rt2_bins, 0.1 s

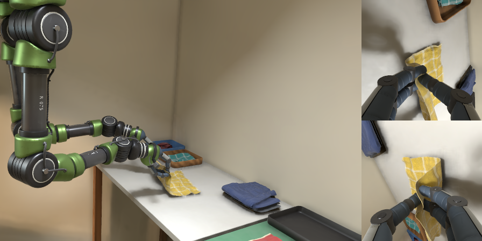R 571 -97 903, 67 7 -74, -73 21 -65, 0, tips 0 -6 146, 12 4 147, -12 1 147. L 618 124 901, 57 -26 -78, 64 -46 62, 0, tips 0 3 143, 12 -1 147, -12 -3 147. Base. Camera -96 -1167 1376, 55 81 -20, 83 -55 6

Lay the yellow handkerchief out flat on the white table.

0 124 129 124 127 127 128 255 128 128 128 128 128 128 128 128 128 123 129 124 127 126 128 254 128 128 128 128 128 128 128 128 128 128 128 128
